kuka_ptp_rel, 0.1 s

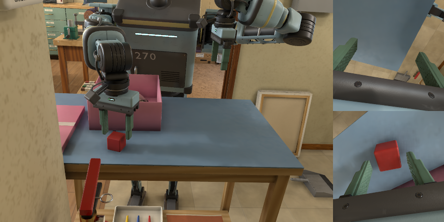R joints 124 -10 -98 22 100 -91 43, 670 -34 50, -1 -1 -100, -20 -98 1, 60. L joints 136 60 -75 132 116 -106 0, 350 248 182, 0 0 -100, -97 -24 0, 101. Torso joints 366. Base. Camera 1311 146 434, -90 -7 -43, -10 99 5

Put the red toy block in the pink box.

R: PTP_REL {A1 -0.43, A2 -0.40, A3 0.00, A4 -0.85, A5 -0.21, A6 0.24, A7 -0.44}
L: PTP_REL {A1 -0.01, A2 0.06, A3 0.01, A4 0.02, A5 0.00, A6 0.00, A7 -0.04}
